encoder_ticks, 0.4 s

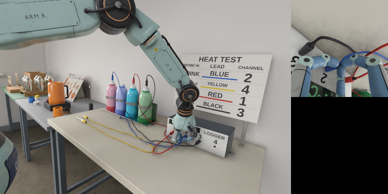R joints 18 59 69 28 36 -160, 638 -151 26, 27 17 -95, -52 86 1, 5, tips 0 -10 131, 10 7 132, -6 7 131. Torso joints 282. Base. Camera 98 -516 345, 63 75 -20, 77 -64 6
2249,2722,2835,2368,2455,227,5,0,-10,131,10,7,132,-6,7,131,282,0,0,2048

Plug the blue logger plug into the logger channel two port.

2253,2709,2859,2372,2448,217,23,0,-23,132,19,11,132,-19,11,132,282,1,0,2049
